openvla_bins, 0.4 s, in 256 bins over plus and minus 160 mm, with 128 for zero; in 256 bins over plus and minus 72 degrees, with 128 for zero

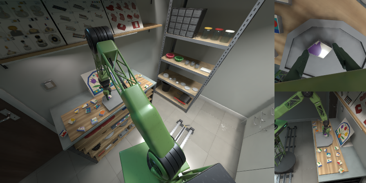R -331 63 1082, 0 71 71, 5 -70 71, 76. Base. Camera 1740, 0 -71 -70

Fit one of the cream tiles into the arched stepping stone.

140 112 122 128 128 128 187 128 128 128
